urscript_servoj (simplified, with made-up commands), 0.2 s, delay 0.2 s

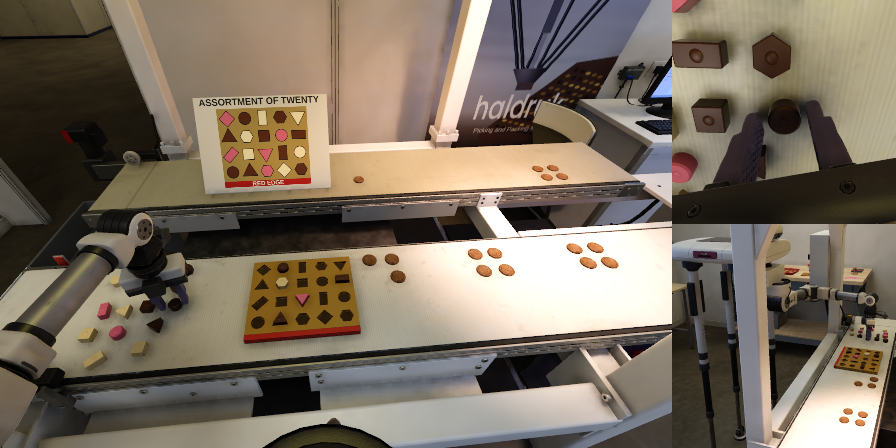R joints -86 85 91 95 95 90 155, 659 335 21, -1 0 -100, 28 -96 0, 37. Torso joints 606. Base. Head -4 42. Camera 253 -6 604, 74 -5 -67, -7 -100 0
servoj([-1.5034, 1.4758, 1.5890, 1.6518, 1.6617, 1.5680, 2.7119])
rq_move(168)
set_torso([0.606])
set_base([0.000, 0.000, 0.0000])
set_head([-0.0676, 0.7389])

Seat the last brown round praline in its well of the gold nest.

rq_move(197)
set_base([0.000, 0.000, 0.0001])
set_head([-0.0676, 0.7415])
